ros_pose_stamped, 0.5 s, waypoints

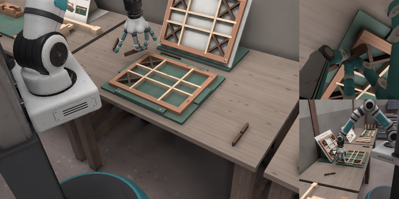R 487 291 75, 3 0 -100, -5 -100 0, 5, tips 0 -11 146, 90 -29 145, 6 9 146, -6 9 146, -98 -32 141. Base. Camera -15 -822 769, 33 70 -63, 87 -48 -8
pose: {position: {x: 0.4872, y: 0.2914, z: 0.0748}, orientation: {x: -1.000, y: 0.025, z: -0.016, w: 0.002}}
gripper: {position: 0.0052}
thumb: {thumb_x: 0.0000, thumb_y: -0.0105, thumb_z: 0.1455}
index: {index_x: 0.0901, index_y: -0.0294, index_z: 0.1449}
middle: {middle_x: 0.0063, middle_y: 0.0088, middle_z: 0.1461}
ring: {ring_x: -0.0060, ring_y: 0.0086, ring_z: 0.1461}
little: {little_x: -0.0985, little_y: -0.0322, little_z: 0.1410}
base: {forward: 0.0000, left: 0.0000, turn_left: 0.000}

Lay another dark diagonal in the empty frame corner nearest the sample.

pose: {position: {x: 0.5649, y: 0.1109, z: 0.0745}, orientation: {x: -0.988, y: 0.154, z: -0.023, w: -0.005}}
gripper: {position: 0.0000}
thumb: {thumb_x: 0.0000, thumb_y: 0.0087, thumb_z: 0.1324}
index: {index_x: 0.0900, index_y: -0.0294, index_z: 0.1450}
middle: {middle_x: -0.0040, middle_y: -0.0055, middle_z: 0.1349}
ring: {ring_x: 0.0050, ring_y: -0.0069, ring_z: 0.1338}
little: {little_x: -0.0993, little_y: -0.0326, little_z: 0.1401}
base: {forward: 0.0001, left: 0.0000, turn_left: 0.000}
